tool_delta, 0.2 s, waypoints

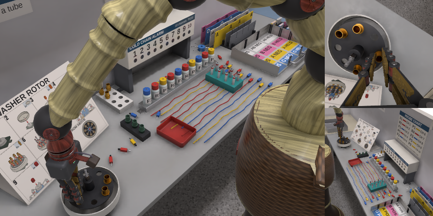R -246 751 501, 0 100 0, -21 0 -98, 15. Base. Camera 871, 0 65 76, 100 0 0

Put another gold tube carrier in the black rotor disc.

R500502520500500500493 B500499500
